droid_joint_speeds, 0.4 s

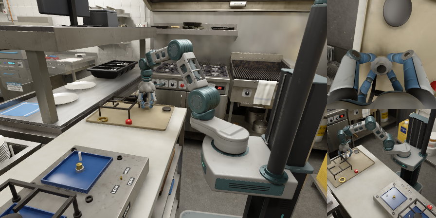R joints 44 -3 31 87 0 62 -98, 507 -403 935, 0 0 -100, 55 83 0, 49, tips 0 -34 156, 33 0 157, 0 34 157, -34 0 157. Torso joints 582. Base. Camera 268 750 1400, 10 -92 -39, -99 -12 2

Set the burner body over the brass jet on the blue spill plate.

[0.00, 0.00, -0.08, -0.10, 0.00, 0.18, 0.00, 0.79, 0.000, 0.000, 0.003, 0.002, 0.000, 0.003, 0.000, 0.000, 0.000, 0.000, 0.000, 0.000, 0.000, 0.000, 0.000, 0.000]
